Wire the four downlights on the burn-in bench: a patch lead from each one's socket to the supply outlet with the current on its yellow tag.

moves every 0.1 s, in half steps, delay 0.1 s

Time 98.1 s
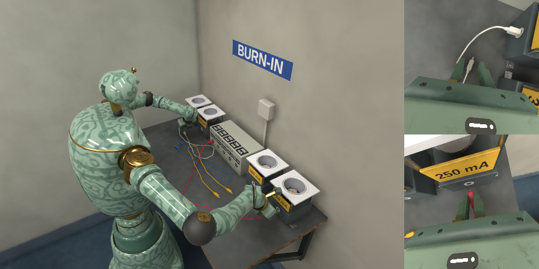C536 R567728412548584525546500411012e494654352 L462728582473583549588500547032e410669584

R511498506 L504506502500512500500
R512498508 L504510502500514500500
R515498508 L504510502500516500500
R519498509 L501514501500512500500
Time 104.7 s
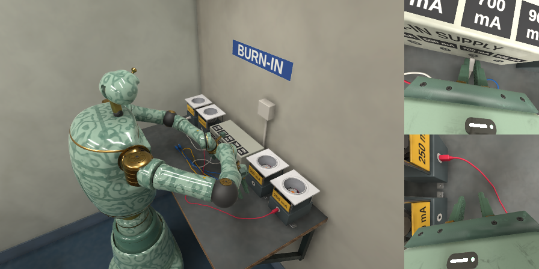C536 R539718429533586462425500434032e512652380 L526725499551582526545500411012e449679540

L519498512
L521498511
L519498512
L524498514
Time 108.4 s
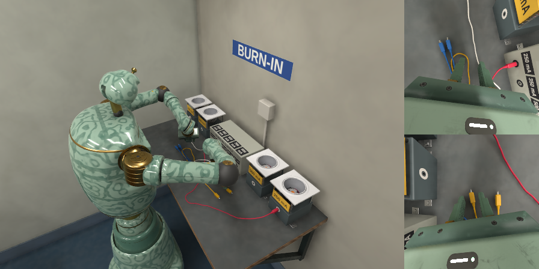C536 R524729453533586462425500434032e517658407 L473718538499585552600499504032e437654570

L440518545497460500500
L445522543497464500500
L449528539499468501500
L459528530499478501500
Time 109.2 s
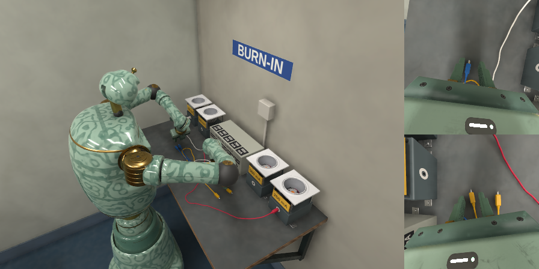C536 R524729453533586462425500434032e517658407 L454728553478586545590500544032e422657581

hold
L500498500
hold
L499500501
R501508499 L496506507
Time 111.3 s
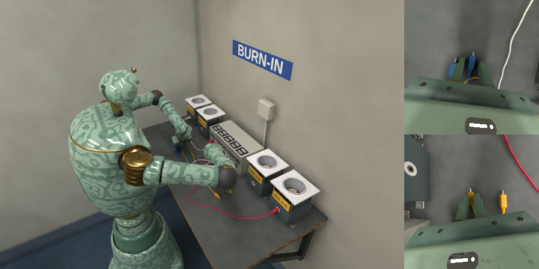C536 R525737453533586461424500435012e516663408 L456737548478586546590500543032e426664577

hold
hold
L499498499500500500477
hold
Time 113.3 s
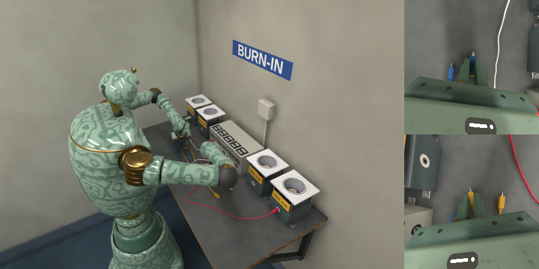C536 R524732456540586468437500422012e516660407 L458731550488586550597500523012e423661579

R496474523500466500500 L515478519501538501500e468510516
R495478524499466499500 L516480520503538500500
R496482525500466497500 L516482520501538499500
R495484527501466499500 L518484522501538499500
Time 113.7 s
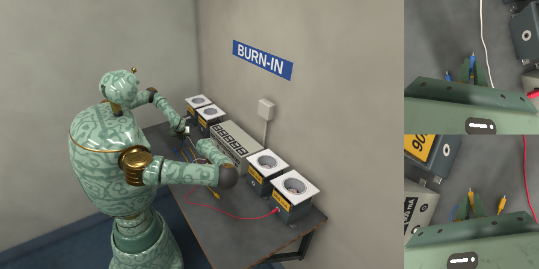C536 R523726461548586480462500408012e516659406 L462725555504586551600500491012e415663584

R495486527500466500500 L516486520500540500500
R493490528499466499500 L519488520500540500500
R495492530499464499500 L518492522501538499500
R495494530501464499500 L519496523501538499500
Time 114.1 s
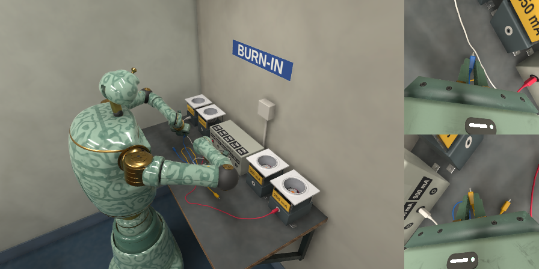C536 R523724467551585491483500402012e516660405 L466723559517586548594500467012e408664586

R496496528501466499500 L519496523501540499500
R495500530501466499500 L520498522500540500500
R496502531500466500500 L520500522500540500500
R500504530500466500500 L522504523501540499500
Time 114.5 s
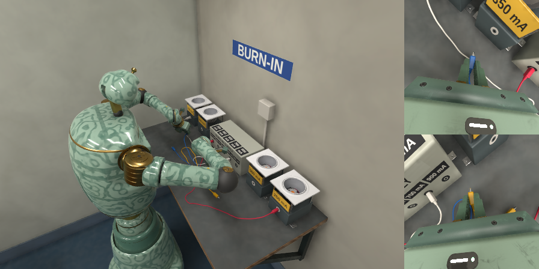C536 R522723473552585504508500400012e516662404 L470723564530586542581500442012e399665588

R508506529501466499500 L525506523501538499500
R513506526501468499500 L526506522501536499500
R516508523501472499500 L528506521500534500500
R519506518500478497500 L525508518500530500500
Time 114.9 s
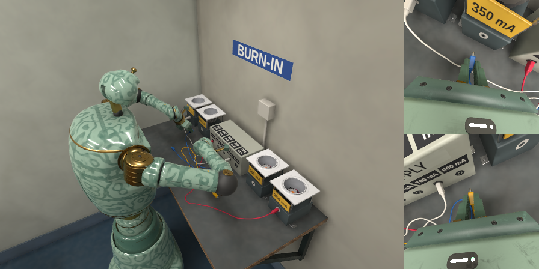C536 R523725479550585517532500405012e515664402 L475724569541585533562500422012e393664590

R518506513500482497500 L522508515500524500500
R514504509500488500500 L517506509500516500500
R508502503501492501500 L511502506500508500500
R504500502 L506500503501504499500
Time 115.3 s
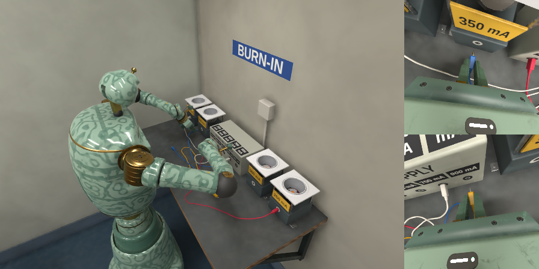C536 R527726482548585523545500411012e515665401 L480726572546586525548500412012e391664590

R501500501
L500498500500500500500
hold
hold
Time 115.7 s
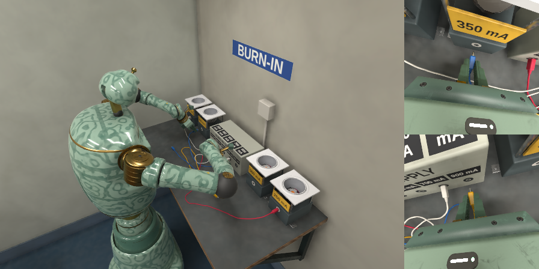C536 R528727483547585525546500411012e515665400 L481726572546585524546500411012e391664590

hold
R506500503 L506502500
R512500508 L513502502500502500500
R517500509499500501500 L514502503
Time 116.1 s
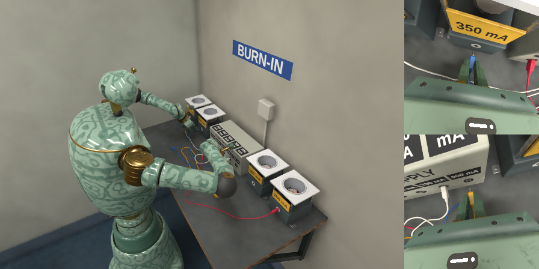C536 R529727483547585524546500411012e515665401 L483726572546585524546500411012e392664590

R515500508 L514500503
R514498506 L513500505
R513498505 L511498506
R515498508 L515498508
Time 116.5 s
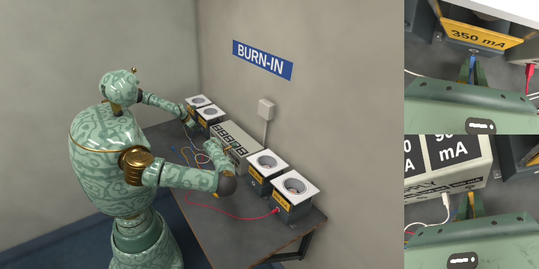C536 R532727485546585524546500411012e515665402 L485727573546585524545500411012e394665589

R518498511 L518498508
R522498512 L522498512
R528498515 L526500514
R531498515 L528500515
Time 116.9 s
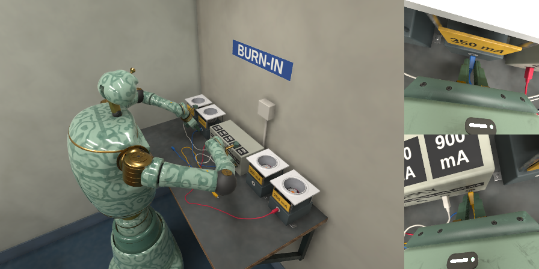C536 R533727486545587523546500411012e515664403 L487726574545586523545500411012e397665589

R531498515 L528500515
R532498517 L532500517
R533498518504502493500 L533500518
R535498520
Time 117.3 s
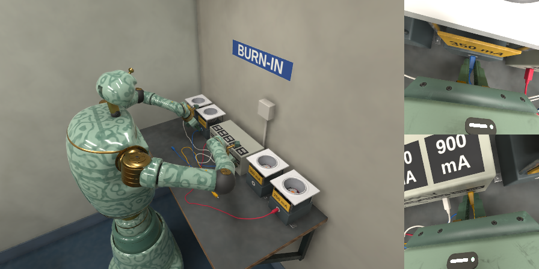C536 R534727486544587522546499411012e515664404 L488726575544587523545501411012e398665589

R533498518 L532500517
R519498512 L518500511
R506498503 L506500503
R499498501 L499500499
R496498498 L497500497
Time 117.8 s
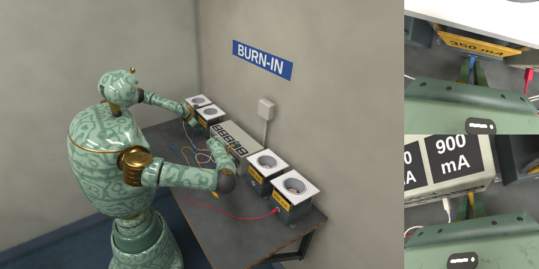C536 R534727486545586523546500411012e516664403 L488726575545586523545500411012e397665589

L497500497
hold
hold
R497498500500500500520 L499500499500500500520
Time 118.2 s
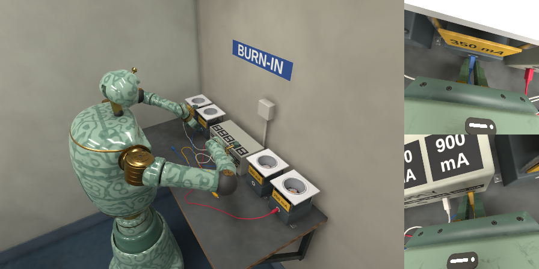C536 R534727486546586524546500411012e515665403 L488726575546585524545500411012e396665589

L499498499
R493494496500502500500 L492494494499498501500
R490488490500506500500 L485486490500494500500
R482480481500512500500 L471476481500484500500
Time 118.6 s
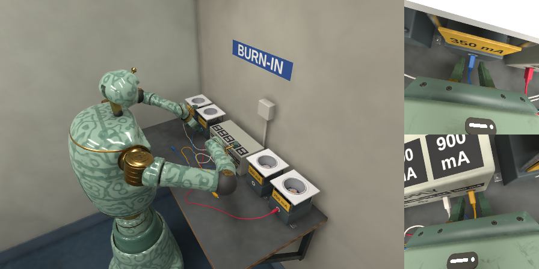C536 R533727486546586523545500411032e515665403 L487726574546586524546500411032e396665589

R473474471500516500500 L461468473500474500500
R469472464500524500500 L456470470500468500500
R469478461500530500500 L459478470500462500500
R473484462499534501500 L463486472500460500500
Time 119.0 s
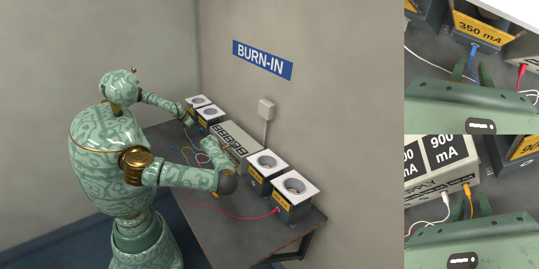C536 R528722480549585518534500406032e516662401 L480720569542585531560500420032e395663590

R477488467499534501500 L468490475500460500500
R478492468499534501500 L470492476499460501500e536492494
R480494470499534501500 L470494476499460501500
R481498468499536501500 L470496476500460500500
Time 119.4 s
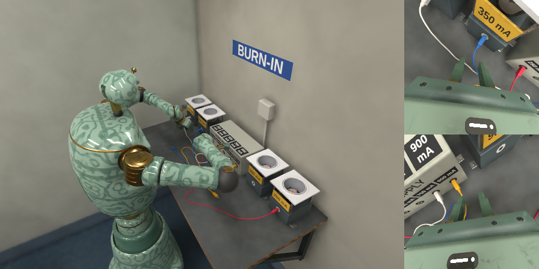C536 R523719472552585504508500400032e516659403 L472718564530585542582500443032e402662588

R480498470499534501500 L470500476501460501500
R481500471500534500500 L470500476501460501500
R483502470501534501500 L471502475500460500500
R483504470500534503500 L471502475500460500500
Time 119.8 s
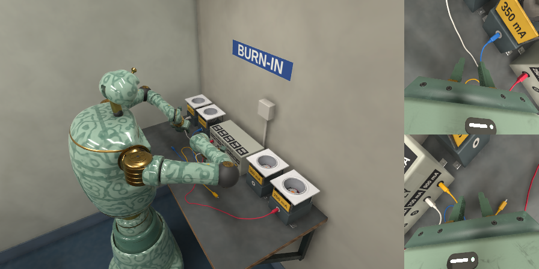C536 R519718467551586493486500401032e517656405 L466718559518585549594500465032e408661587

R481506471499534501500 L471504478499460501500
R481508471500534500500 L471506478499460501500
R481510471500534500500 L471508478500460500500
R481510471500534503500 L471510475500460500500
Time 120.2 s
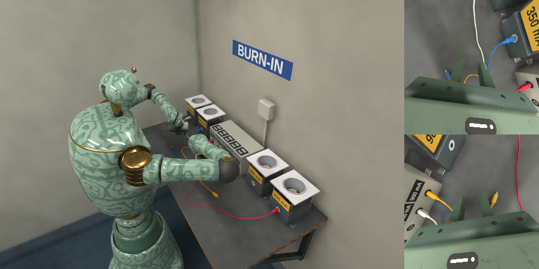C536 R515720460547586479459501409032e517652408 L459719554502585552600500497032e419655583

R481512471500534503500 L471510475500462500500
R480516470500534500500 L470514476499462501500
R480518470500532500500 L470516476499460501500
R481520471501530501500 L470520473500462500500
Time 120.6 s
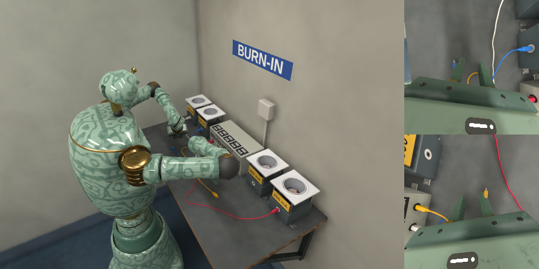C536 R512723454541586470440500420032e517650409 L454721550489585551598500522032e423652581

R484522474501526501500 L471522475500466500500
R487522477499520501500 L474522478500472500500
R489518483499516501500 L478520482499478499500
R490512490500510500500 L483516488499484499500
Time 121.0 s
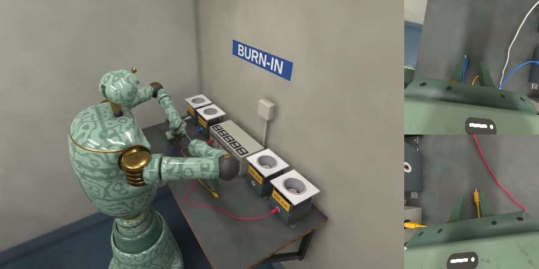C536 R508727449534586463426500433032e517651409 L448726545476585547589500545032e427652578

R495508494500506500500 L490510493499492501500
L496504496499496501500
R499500499
hold
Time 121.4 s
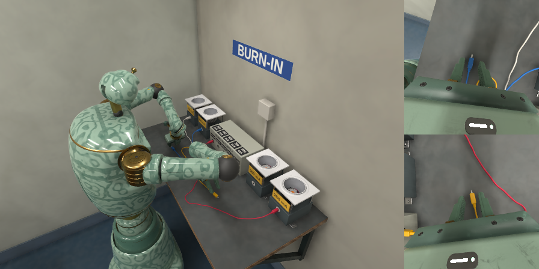C536 R507729447532586461422500437032e517652409 L446728543472585545585500552032e428654578

hold
R500510500 L499510501501502499500
R500520500 L498520504
R500530500 L498530504e493530501
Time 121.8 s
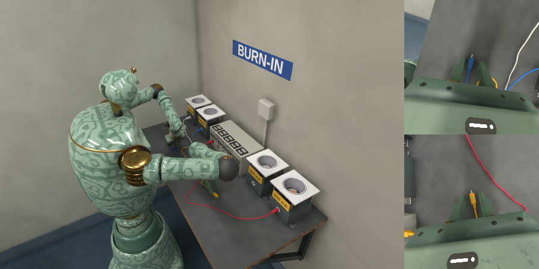C536 R507731447532586461423500437032e517654409 L446730543473585545586500552032e428655578

R500532500 L497532503e492534500
R500526500503500500500 L499526501
R500514500503500500491 L500516500500500500491
R499508499 L499508499
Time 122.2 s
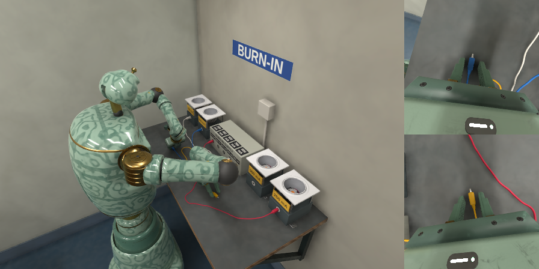C536 R507737447532587461422500437023e517658409 L445736544473585545585500552023e427661577

hold
hold
R499500501500500500477 L500500500500500500477
hold
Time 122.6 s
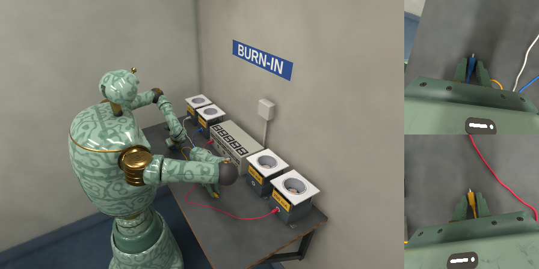C536 R507737447532587461422500437012e516659409 L445736544473585545586500552012e427661577

hold
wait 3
R501494499500496500500 L504492499500506500500
R504488499500492500500 L512482495500512500500
R510480499499484499500 L523470489500520500500
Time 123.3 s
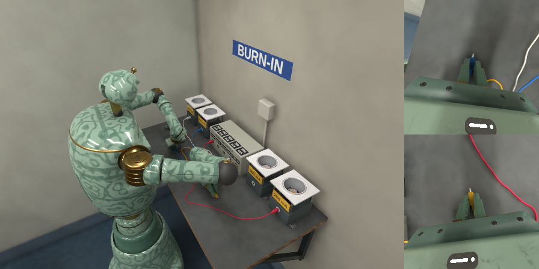C536 R507737447532587462423500436012e517658409 L446736544473585545586500550012e427661577

R514472498499476499500 L533462486500530500500
R520468498499472499500 L540464484501536499500
R526468498500470500500 L543468482503538500500
R526472498500468500500 L545474480501538501500
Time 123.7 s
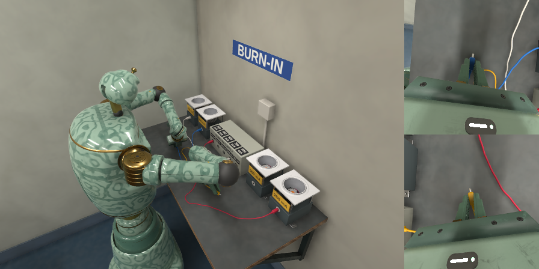C536 R510732447538586467434500425012e517656405 L452729541483585550595500532012e431656575

R526476498500466497500e496504457 L546478482500538500500
R527480500500468497500 L544482483501538499500
R528482498499468499500 L546482482501538499500e507514493
R528484498499468499500 L546484482500538500500
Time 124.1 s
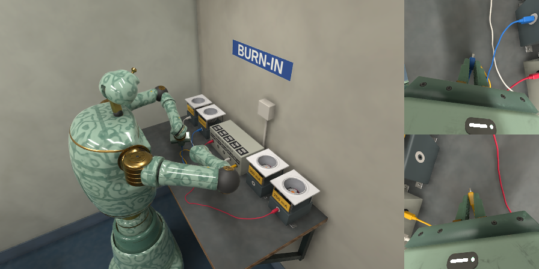C536 R517726447546586478456500410012e516655394 L463724537499584554600500501012e436656571

R528486498500466497500 L546486482500538500500
R530488500501466499500 L546488482501538499500
R530490500501466499500 L547490480501538499500
R531492498500468497500 L547494480501538499500
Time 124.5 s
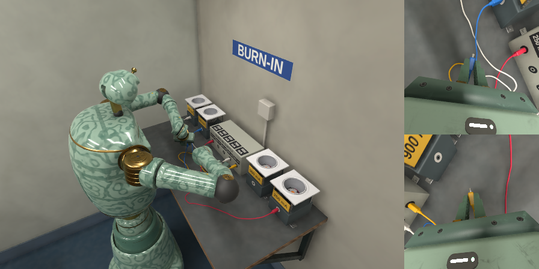C536 R523724447550586490479500402012e513656385 L473721533514584552596500474012e436660569

R531494498499468499500 L547496483501538499500
R531498498500468500500 L547500483500538500500
R531500498501466499500 L547502480500538500500e489546494
R533500500500466497500 L547504480500538497500
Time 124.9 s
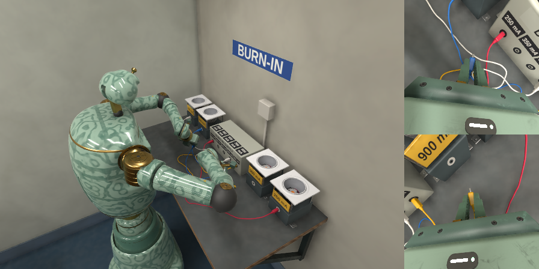C536 R529723447551586500500500400012e511656378 L482721529526584547587501451012e436666568

R532502503500466497500 L547506480500540497500
R534504504501468499500 L549506482501540499500
R534506504500468500500 L550508483500538500500
R534506507499470499500 L550510489499536499500
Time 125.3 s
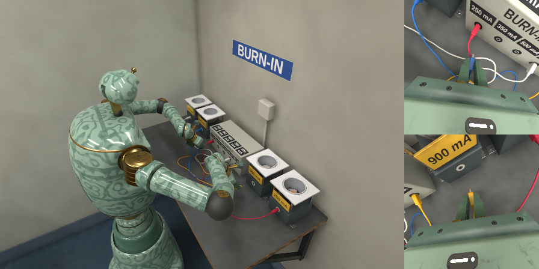C536 R536724447550585513524500403012e508656371 L493722525538584539570501429012e434673567

R531506510500474497500 L550510497500534497500
R527504511501480499500 L542510504500528497500
R522504509501486499500 L534510507499520499500
R514504506500490500500 L522506506499512499500
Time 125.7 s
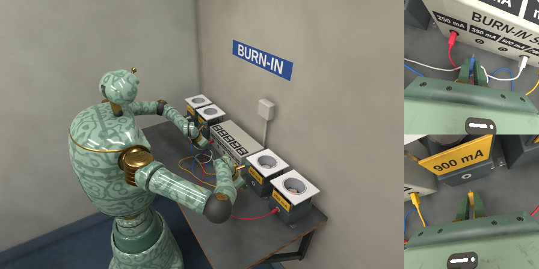C536 R543726449547585522542500409012e507656369 L503724524547584529551501414012e433675567

R507502504500494500500 L511502506500506500500
R503500503 L504500504
R501500501 L503500503
hold
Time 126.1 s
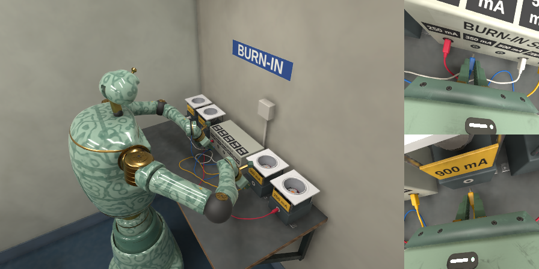C536 R545727450546585524546500411012e507656370 L506725525548584526546501411012e433675567

R500498500
hold
hold
R506500503499500501500 L504500502
R510502507 L510500502500502500500
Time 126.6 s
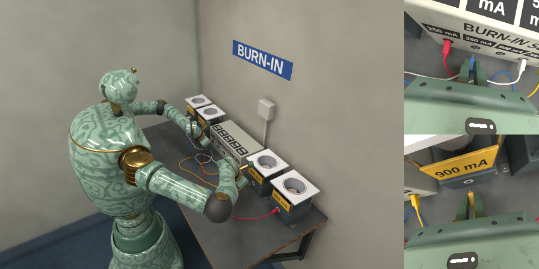C536 R545727450546585524546500411012e507656370 L507725525548584526546500411012e433675567

R511502509499500501500 L513500502
R511502506499500501500 L511500503499502499500
R510500505 L510498505
R511498506 L511498506
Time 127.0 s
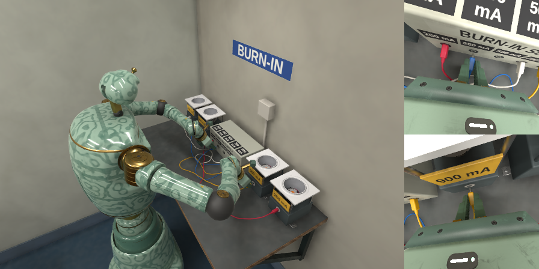C536 R548727452545586523546500411012e508656372 L509726526549584525545500411012e433675567

R515498508 L515498508
R519500509 L518500511
R522498512 L522498512
R526498514 L528498515
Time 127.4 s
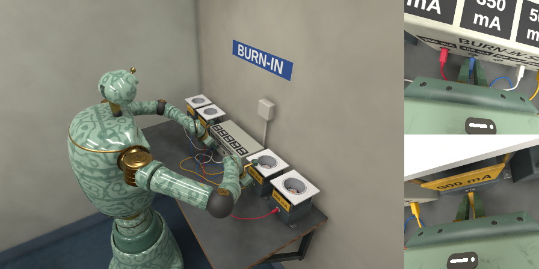C536 R550727453544587522546500411012e510656375 L511726527547585524545500411012e434675566

R531498515 L531498515
R531498515 L532498517
R532500517 L531498515
R533500518 L533498515
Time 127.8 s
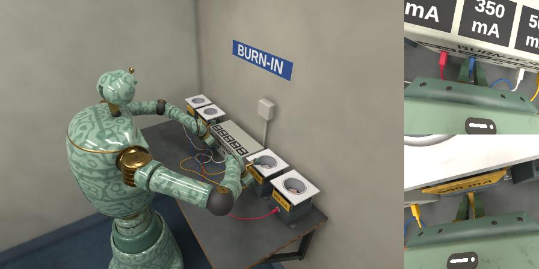C536 R551727453542588522546499411012e510656376 L512726528546585524545500411012e435674565

R535500517
R532500517
R520500509 L518498508
R506500503 L504498502
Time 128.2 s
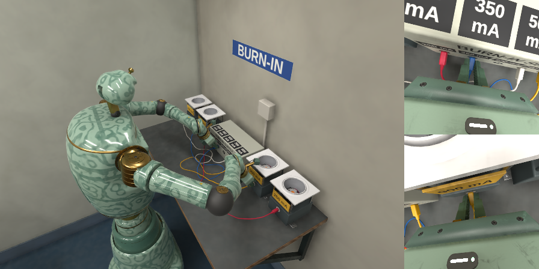C536 R551727453543588522546499411012e510656376 L512726528546585524545500411012e435674565

R500500500 L499498499
R497500500 L494498497
R497498500
hold
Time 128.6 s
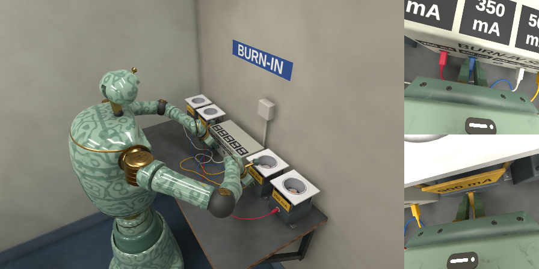C536 R551728453545587523546500411012e510656374 L512726528549584524545500411012e434675566

hold
R499498501501500499520 L497498497500500500520
R499498499 L496498498
R495492494500500500500 L493492501
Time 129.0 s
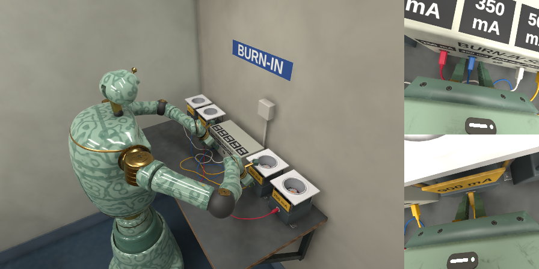C536 R551728453545586523546500411029e509657374 L512726527549584524545500411032e434675566

R489484488500500500503 L484486504
R477472475 L467474506
R465464459500500500521 L451466512500500500511
R457462439 L437466526
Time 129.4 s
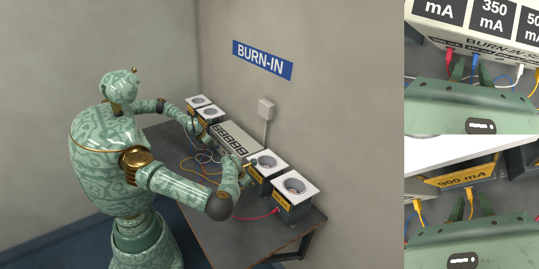C536 R547723449545586523546500411049e508655371 L507722529549584524545500411043e432674569

R453466426499500501514 L428472543500500503512
R449478413 L420480555
R449488408 L417484564500498503509
R453494412 L416490565
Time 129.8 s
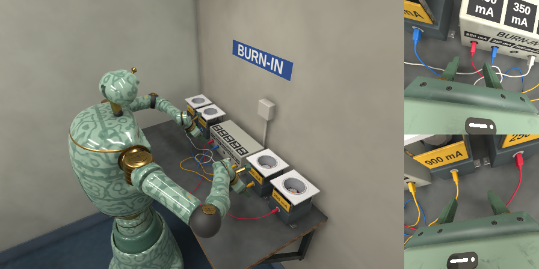C536 R537717433545586523546500411070e497652355 L492717538548584524545500411064e420670579

R459498421 L416492565497498503505
R468500439 L416496565
R477502458 L417498566500500503500
R487502474 L417502566500500503500
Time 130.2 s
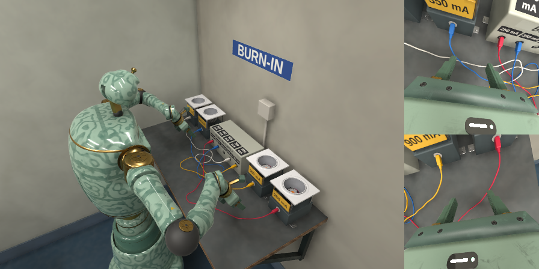C536 R529717418544586523546500411070e480649340 L472715554547585523545500411069e393664590

R493500484 L417504566
L417504566500498503500
L420504564
L429504556500500503500
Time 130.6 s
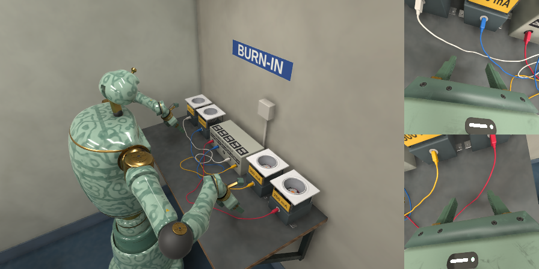C536 R528717416544587523546500411070e478648339 L457716566546586523546500411069e374659591

L442504546
L456502535
L468500524
R499500499 L481500515
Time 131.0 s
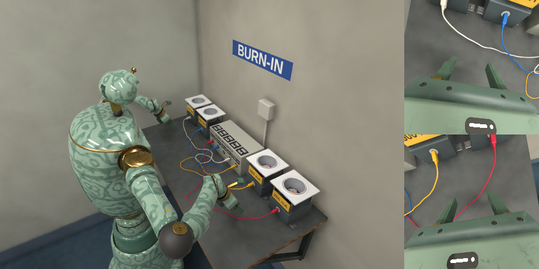C536 R528717416544587523546500411070e478648339 L446717575545586523546500411069e356652588

L488500508
hold
hold
hold
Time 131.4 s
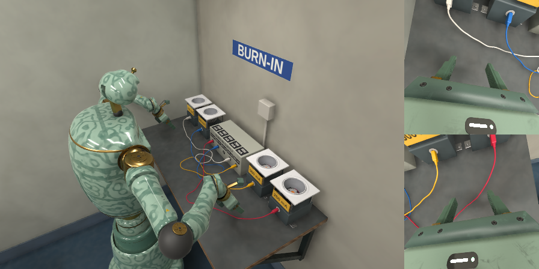C536 R528717416544587523546500411070e478648339 L444717577545586523546500411069e353650587

hold
hold
hold
hold
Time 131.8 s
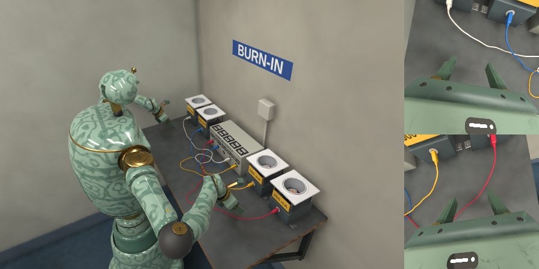C536 R528717416544587523546500411070e478648339 L444717577545586523546500411069e353650587

hold
hold
hold
hold
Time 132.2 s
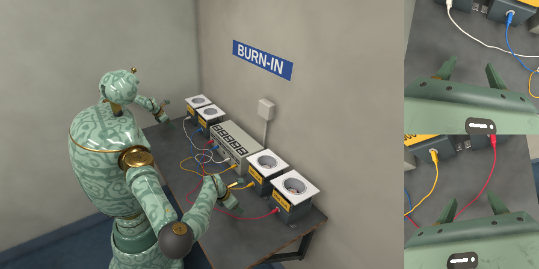C536 R528717416544587523546500411070e478648339 L444717577545586523546500411069e353650587

done
